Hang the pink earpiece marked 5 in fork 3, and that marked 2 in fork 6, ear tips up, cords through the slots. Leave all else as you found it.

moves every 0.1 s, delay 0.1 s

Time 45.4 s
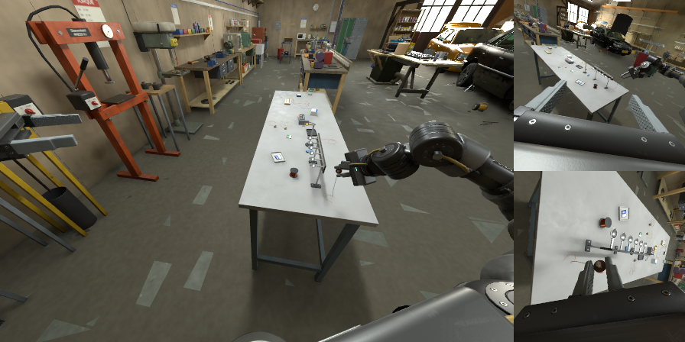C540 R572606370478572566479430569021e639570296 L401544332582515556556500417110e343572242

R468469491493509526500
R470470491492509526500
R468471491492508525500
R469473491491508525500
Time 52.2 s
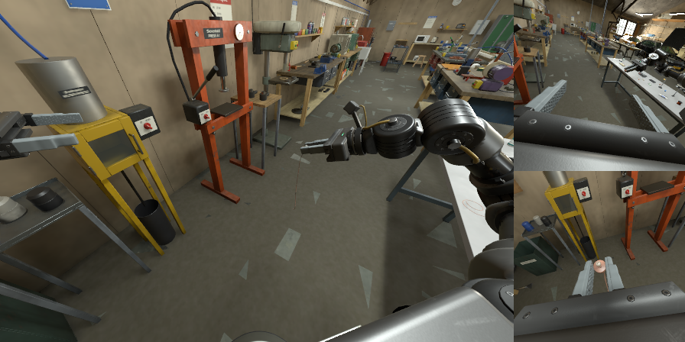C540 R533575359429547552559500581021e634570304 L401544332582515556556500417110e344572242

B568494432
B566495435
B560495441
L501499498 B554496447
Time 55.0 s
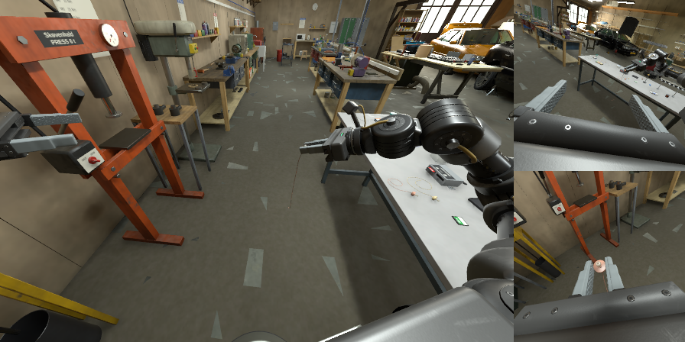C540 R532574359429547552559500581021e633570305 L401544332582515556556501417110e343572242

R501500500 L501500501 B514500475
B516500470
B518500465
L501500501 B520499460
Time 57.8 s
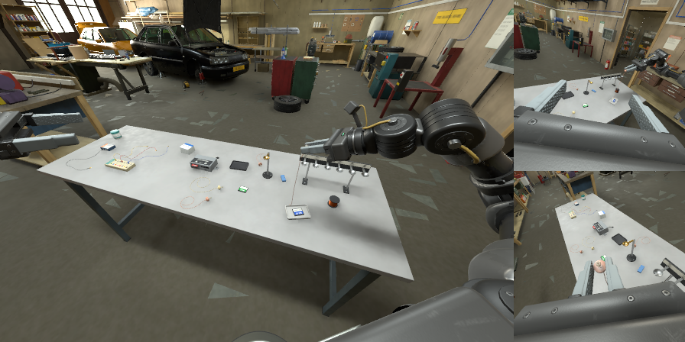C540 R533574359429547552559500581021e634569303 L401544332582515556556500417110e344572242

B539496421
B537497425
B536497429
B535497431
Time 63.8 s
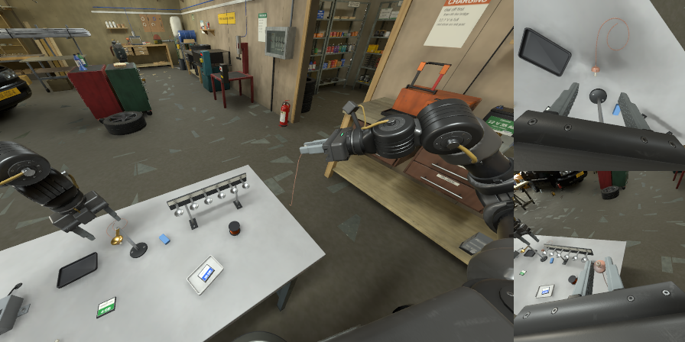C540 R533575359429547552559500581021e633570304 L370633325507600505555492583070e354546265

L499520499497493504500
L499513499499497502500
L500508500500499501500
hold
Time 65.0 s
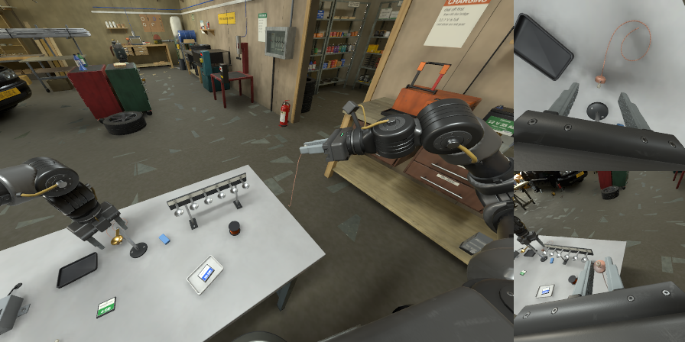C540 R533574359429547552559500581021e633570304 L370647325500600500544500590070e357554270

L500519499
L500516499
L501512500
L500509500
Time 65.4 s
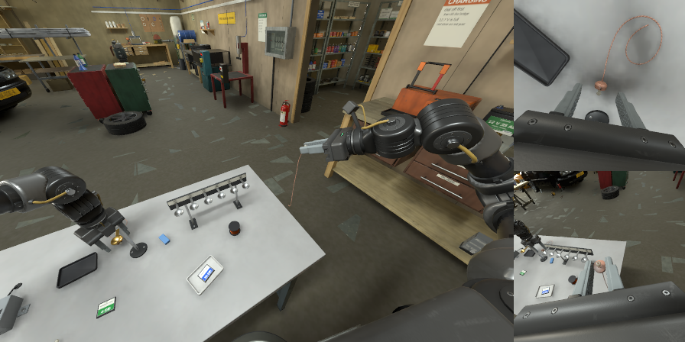C540 R533574359429547552559500581021e633570304 L370654325500600500543500590053e357558271

L500506500
L500504500
hold
hold
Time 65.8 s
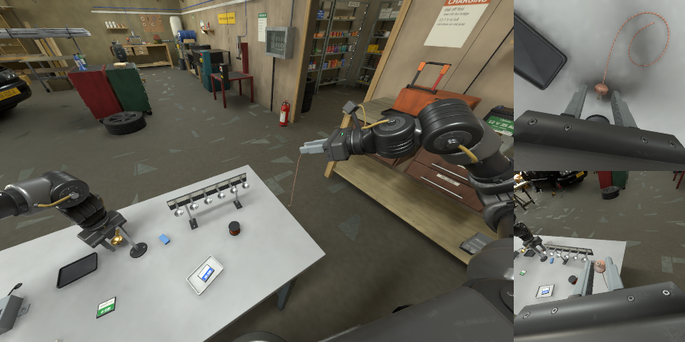C540 R532574359429547552559500581021e633570304 L370657325500600500543500590042e358560272

hold
L500500500500500500497
hold
hold
L500500500500500500497
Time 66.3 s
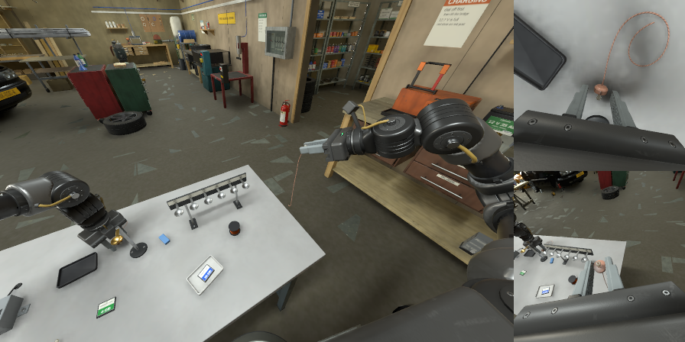C540 R533574359429547552559500581021e633570304 L370657325500600500543500590039e358560272

hold
L500499499500500500497
hold
L500500500500500500497
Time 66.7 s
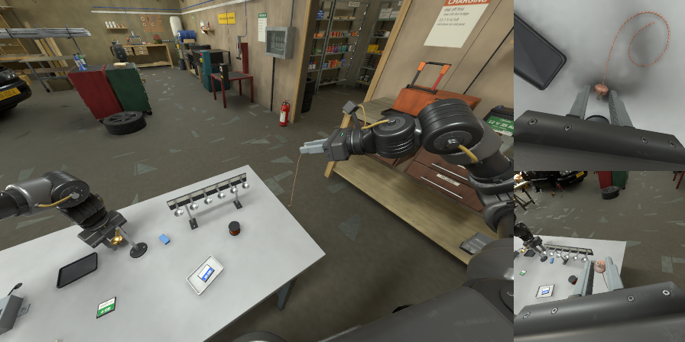C540 R533574359429547552559500581021e633570304 L370657325500600500543500590033e358560272

hold
L500500500500500500497
hold
L500499500500500500497
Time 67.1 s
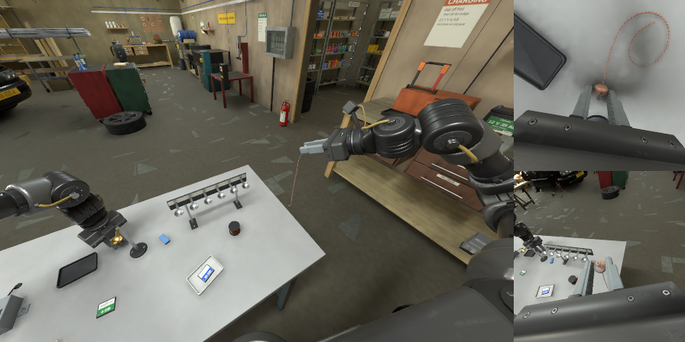C540 R533575359429547552559500581021e633570304 L370657325500600500543500590027e358560272

hold
L500500500500500500497
hold
L500500500500500500497
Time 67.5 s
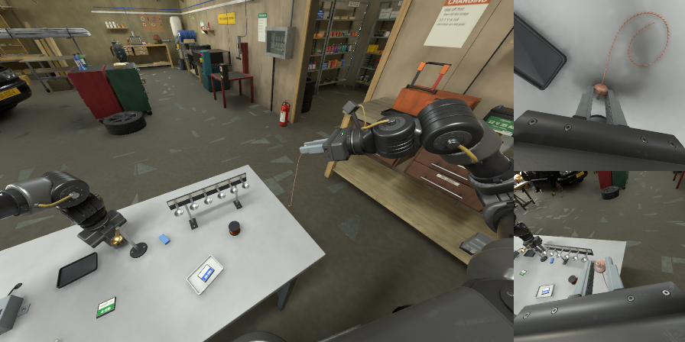C540 R533574359429547552559500581021e633570304 L370657325500600500543500590021e358560272

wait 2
L500495500
L501487500501499500500
L501475501502497498497e495484492
L501466501504493496500e489481485
L502457502507489492500e483480475
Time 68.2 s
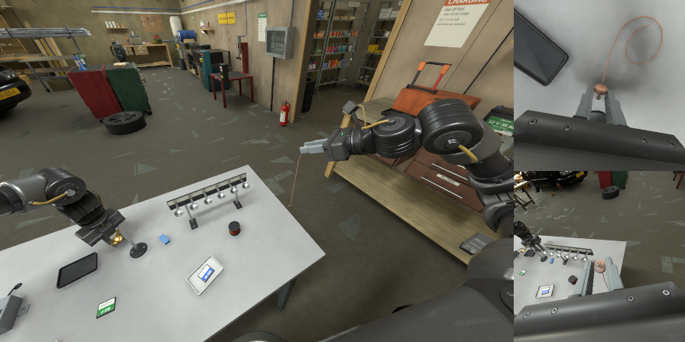C540 R532575359429547552559500581021e633570304 L370652325501600501542499591021e357557270

L504450504509484488500e479484467
L504445506511481485500e481484465
L505445507510480483500
L507445509510480482500
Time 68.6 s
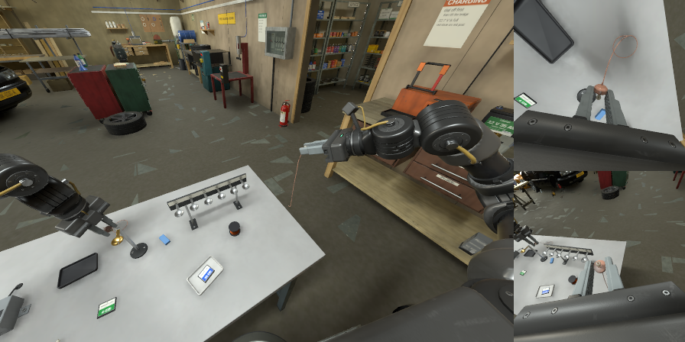C540 R533575359429547552559500581021e633570304 L371634327514598514522483596021e350551259

L508446509509481481500
L508448510508482480500
L508448511507482479500
L508451511506483478500
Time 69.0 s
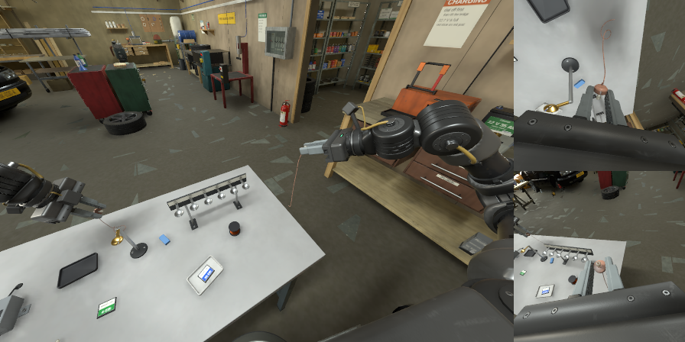C540 R532575359429547552559500581021e633570304 L374612330531589533490469595021e344548247

L509453511506484477500
L509457512505485477500
L509459512504485476500e495504483
L508463512504486475500
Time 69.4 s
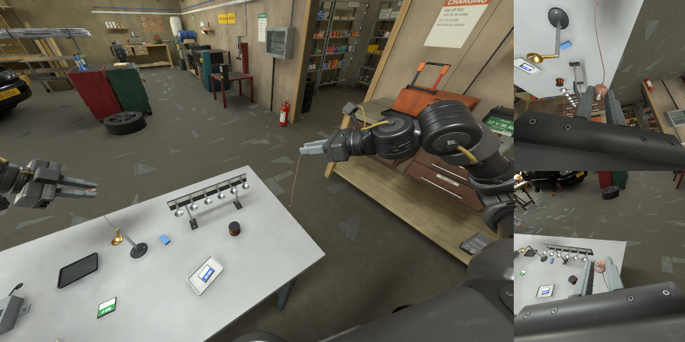C540 R533575359429547552559500581021e633570304 L378594335547574548459470586021e341549239

L508467511503487475500
L507472510503489476500
L506478508502491478500
L505485507502493481500
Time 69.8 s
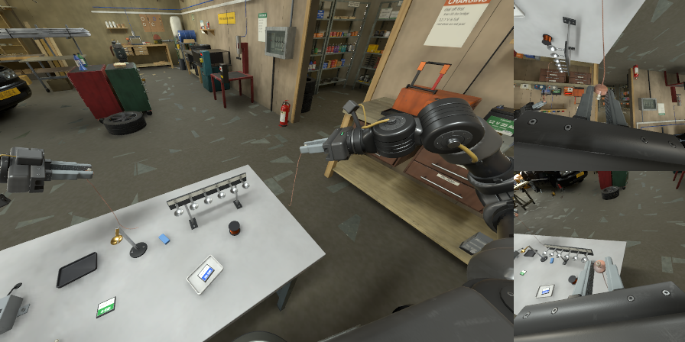C540 R532574359429547552559500581021e633570304 L381579339559554560436485576021e340551234

L504490505501495485500
L503494503501497490500
L501496502501498494500
L501498501500499497500
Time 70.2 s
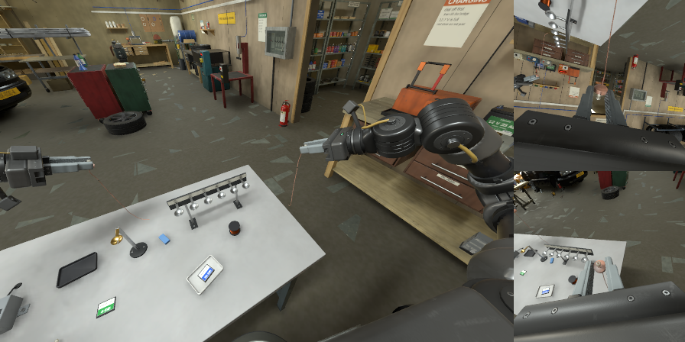C540 R533574359429547552559500581021e633570304 L382574341564540566429498570021e339556231

hold
hold
hold
hold
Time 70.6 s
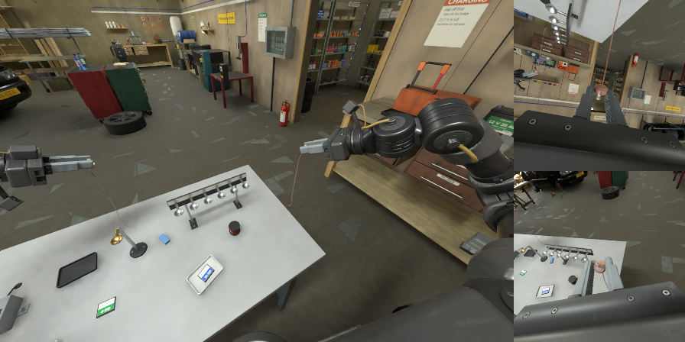C540 R533574359429547552559500581021e633570304 L383574342564538566428500570021e339556231

hold
hold
hold
hold
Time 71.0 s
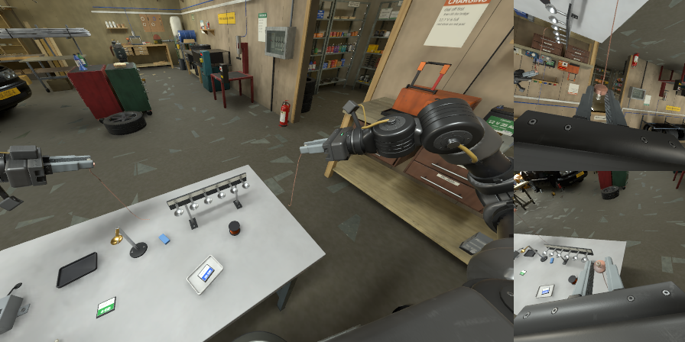C540 R533574359429547552559500581021e633570304 L383574342564538566428500570021e339556231

hold
hold
B497500502
B487500507
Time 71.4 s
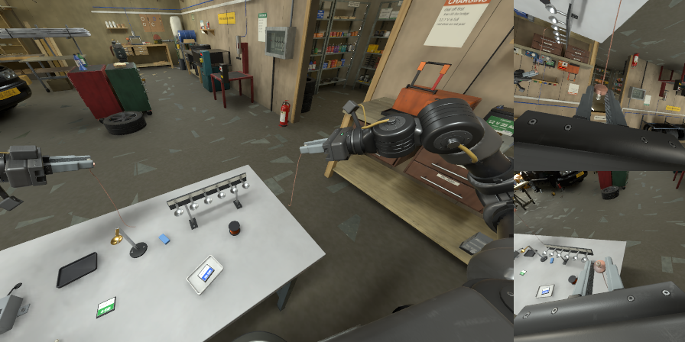C540 R533574359429547552559500581021e633570304 L383574342564538566428500570021e339556231

B472500516
B458499524
R500496492 L500496492 B448499530
L499497494 B441498533
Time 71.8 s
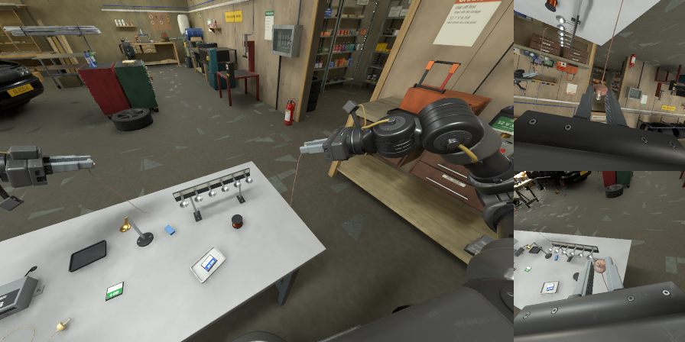C541 R533575359429547552559500581021e633569303 L383575341564539566428500570021e339556229

B441498533
B445499531
B455499524
R501501503 B468499518
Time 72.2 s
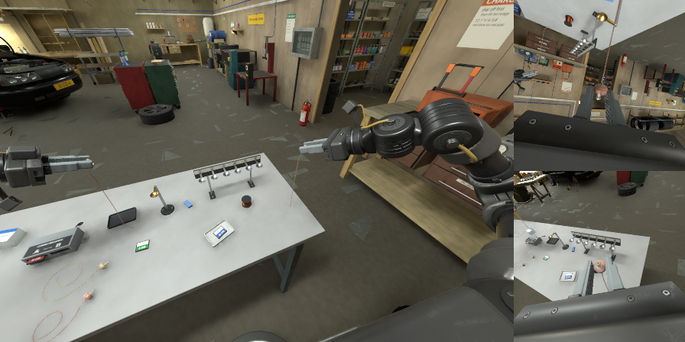C540 R532574359429547552559500581021e633570306 L382574342564538566428500570021e339556232

R501502504 L501502504 B484500510
hold
hold
hold
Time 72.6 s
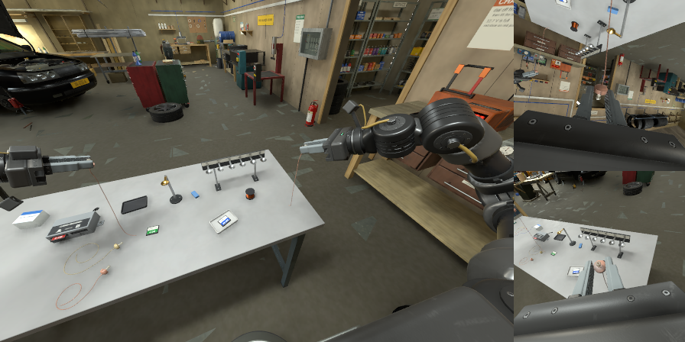C540 R533574359429547552559500581021e633570306 L383574342564538567428500570021e339556232

L500499499
hold
hold
hold
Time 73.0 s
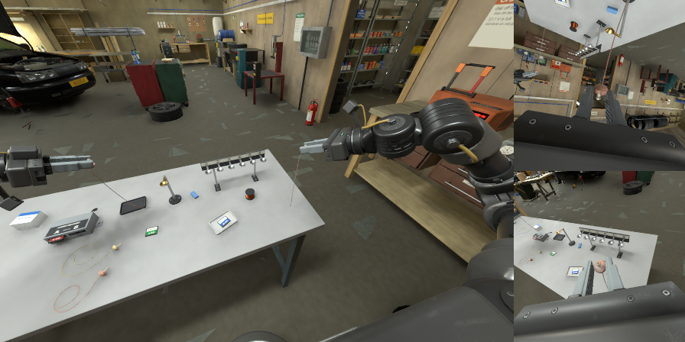C540 R533574359429547552559500581021e633570305 L383574342564538566428500570021e339556231

hold
hold
R500499499
hold
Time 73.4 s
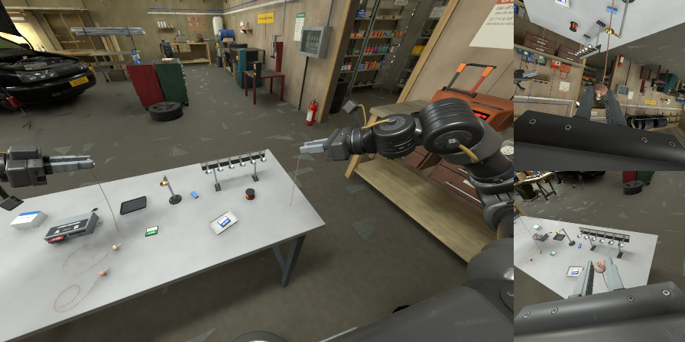C540 R533574359429547552559500581021e633570304 L383574342564538566428500570021e339556230

hold
hold
hold
L509500501501499500500
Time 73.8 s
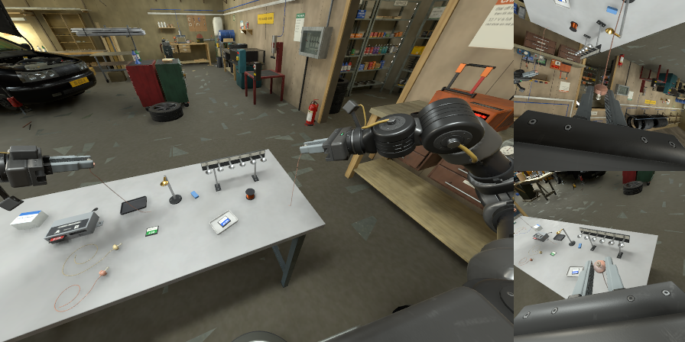C540 R533574359429547552559500581021e633570304 L383574342564538566428500570021e339556231

L519500502501498499500
L530501504502496499500
L537503506502495499500
L546504508503494499500
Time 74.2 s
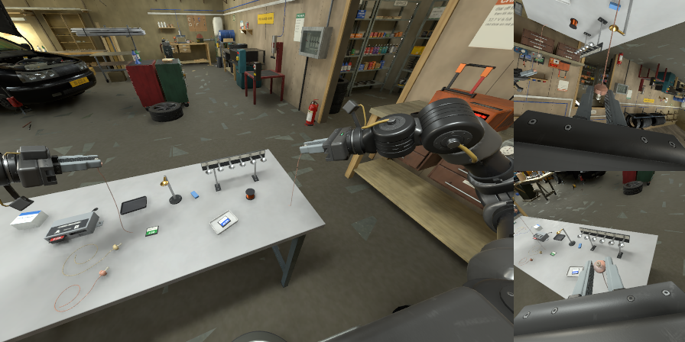C540 R533574359429547552559500581021e633570305 L389574343563537569426499568021e339557231

L552506510504493498500
L554508511504493498500e506508524
L554511512504493498500
L552512513504493498500
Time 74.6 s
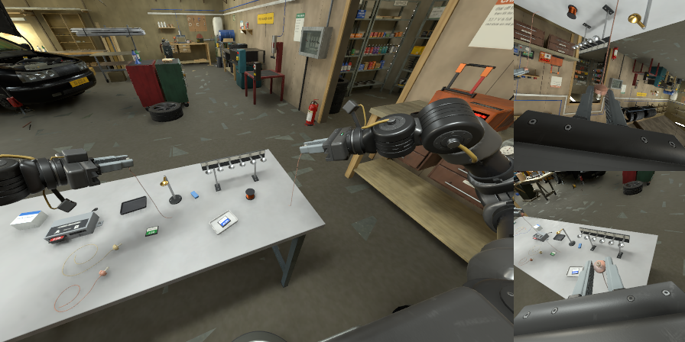C540 R533574359429547552559500581021e633570305 L408577346557532576420498561021e341561238

L552515513504493498500
L550516515504492498500
L549518516504492498500
L549520516505492498500e529530543
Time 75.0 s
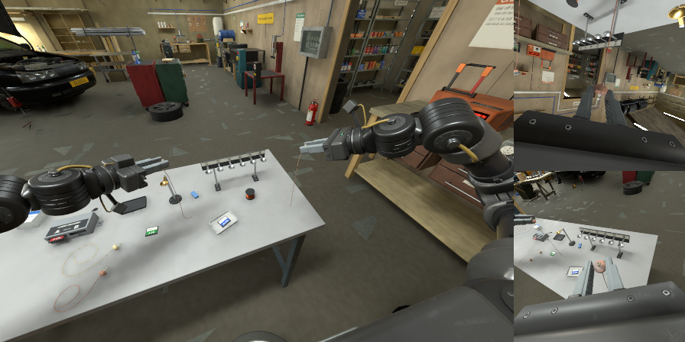C540 R532574359429547552559500581021e633570304 L429582352550527583415497552021e347568253

L548521517505492498500
L546522518505492498500
L545524520505491497500
L543526522506491497500e550555528
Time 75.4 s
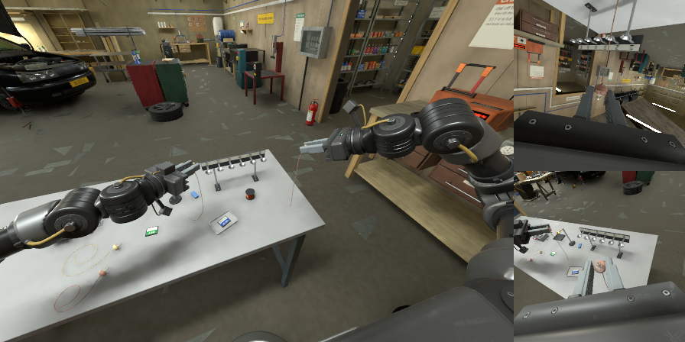C540 R532574359429547552559500581021e633570304 L448590359541520589410497543021e360581269

L541528523506490497500e557555524
L537529525507489497500e562552520
L534531526507488497500
L526529525507489497500
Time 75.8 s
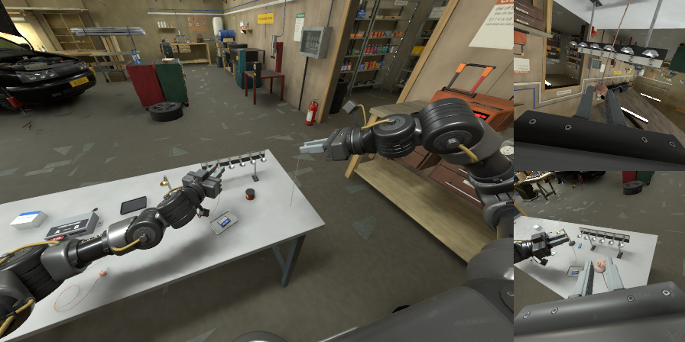C540 R532574359429547552559500581021e633570304 L465601368530512595405498531021e381602279

L518525524507490498500
L509520521506491498500
L504515516505493499500
L501510511503496499500
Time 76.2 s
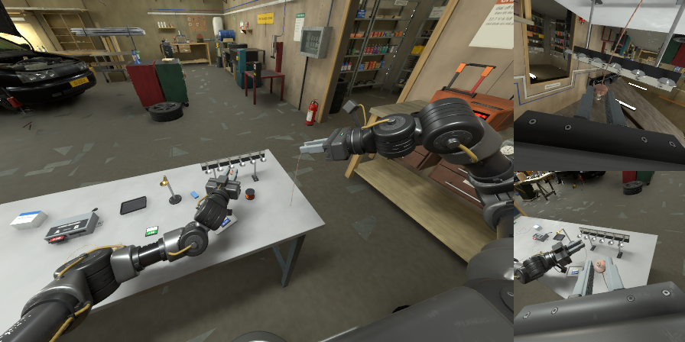C540 R532574359429547552559500581021e633570304 L473611377518503598402500518021e402614283

L500506507502498500500
hold
hold
hold
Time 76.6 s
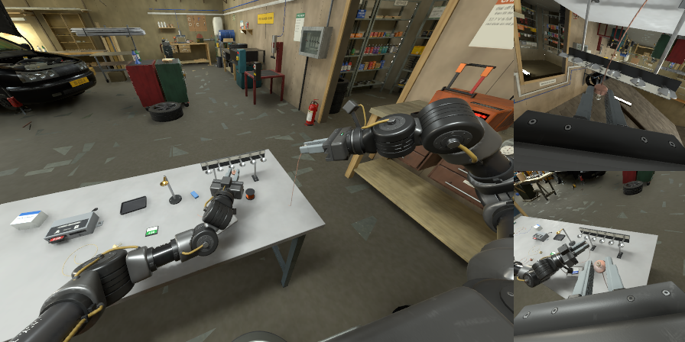C540 R532574359429547552559500581021e633570304 L474615381514500599401500514021e407617283

L498499504
L497499508
L496499513
L496499515e501493506
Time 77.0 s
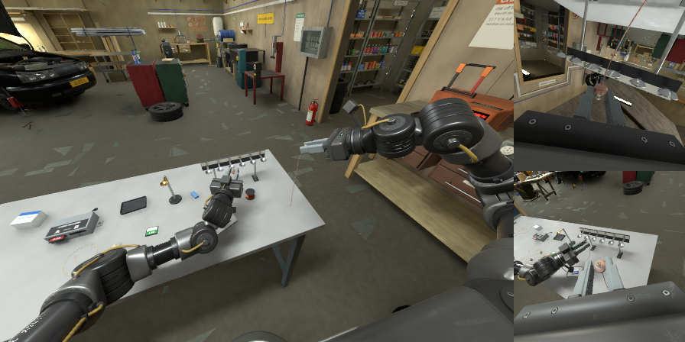C540 R532574359429547552559500581021e633570304 L473614383514500599401500514021e407616284

L495498516e501492507
L495498515e501493506
L496500512e501496504
L497500509
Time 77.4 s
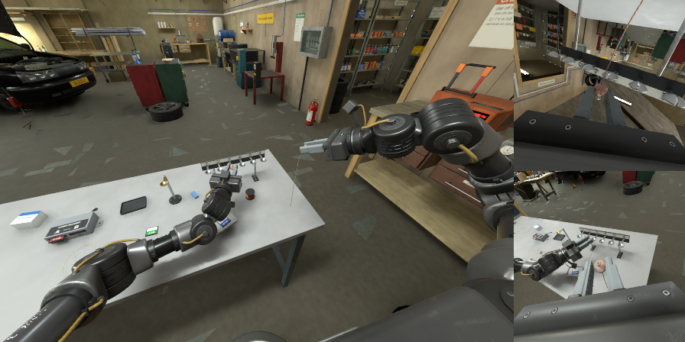C540 R532574359429547552559500581021e633570304 L472614389513500599401500513021e408614286

L497500506
L498499506
L498499506
L498499505
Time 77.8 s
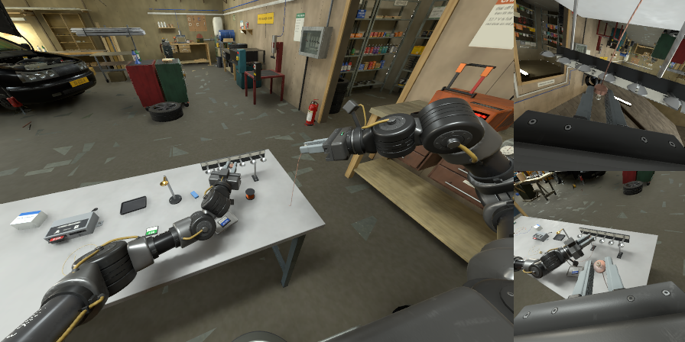C540 R533574359429547552559500581021e633570304 L471614392514500599401500514021e408613287

L498500504
L498500504
L498501504
L498502503
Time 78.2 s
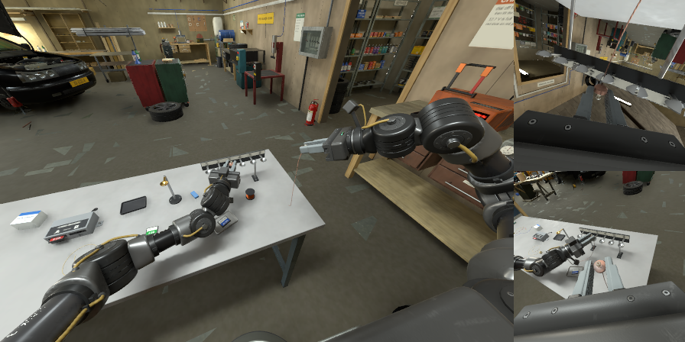C540 R532574359429547552559500581021e633570304 L470614394514500599401500514021e408612287

L499504502
L500505501
L500506501
L500506501
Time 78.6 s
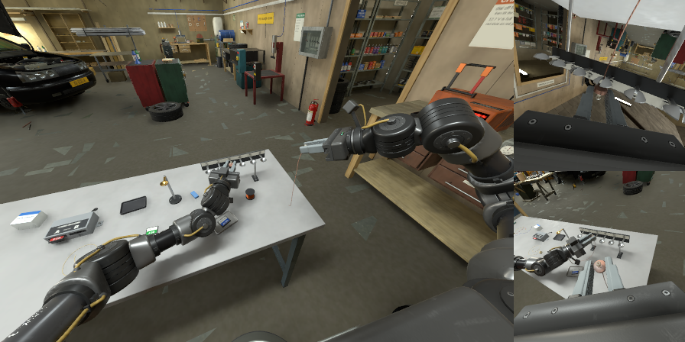C540 R532574359429547552559500581021e633570304 L470616395514500599401500514021e409612287

L499505500
L499503500
hold
L500500500
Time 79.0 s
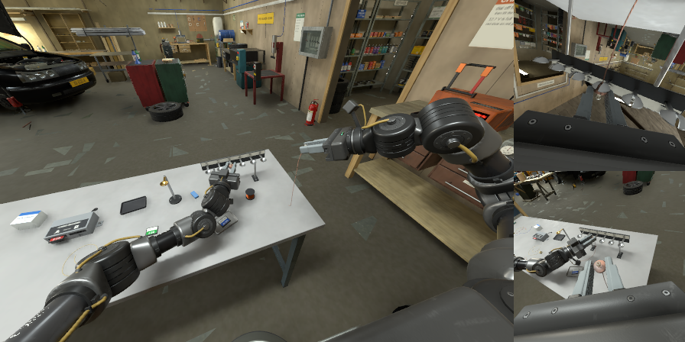C540 R532574359429547552559500581021e633570304 L469617395514500599401500514021e409613287

hold
hold
L500500500500500500515
hold
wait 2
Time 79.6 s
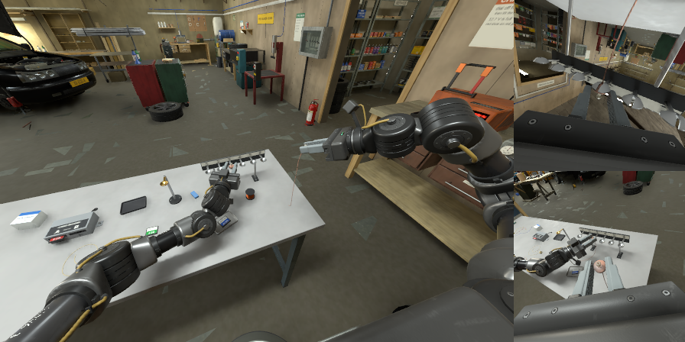C540 R532574359429547552559500581021e633570304 L469617395514500599401500514036e410613287

hold
hold
L499498492
L500496484
L504494474500503500500e484502493
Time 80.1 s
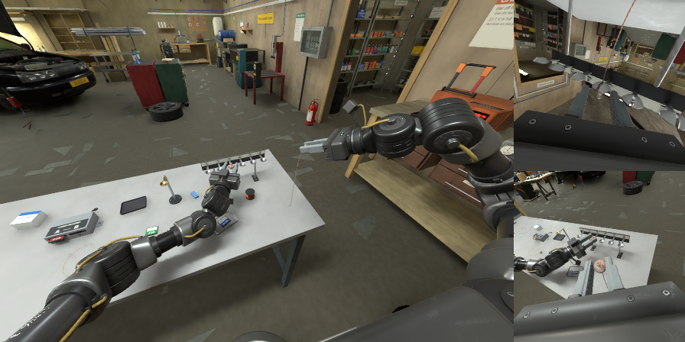C540 R532574359429547552559500581021e633570304 L469617394514500599401500514036e409613286

L510492468501506500500e481500492
L517490463501509500500e481500492
L525490462500511499500
L528491465500512500500
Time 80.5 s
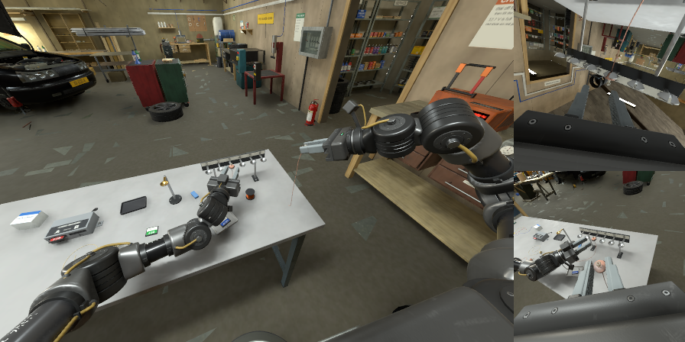C540 R532574359429547552559500581021e633570304 L473614382520500598402500520036e402614283

L525492470500511500500
L519493476500508500500
L513495481500506500500e495498499
L508497487500504500500
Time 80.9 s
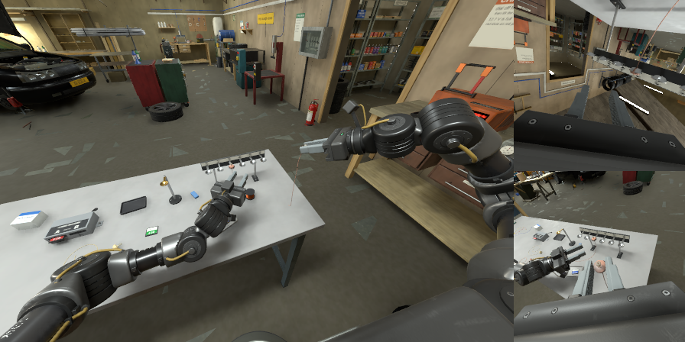C540 R532574359429547552559500581021e633570304 L482611370534500594406500534036e399615281

L505497492501503500500
hold
hold
hold
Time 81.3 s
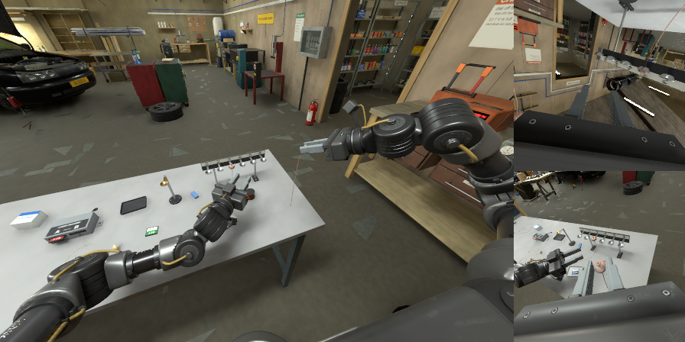C540 R532574359429547552559500581021e633570304 L485610366538500593407500538036e398614281

R494502504499503499500 L500500500
R488505510497505497500
R481512517496508496500
R478518523495509496500e467500533
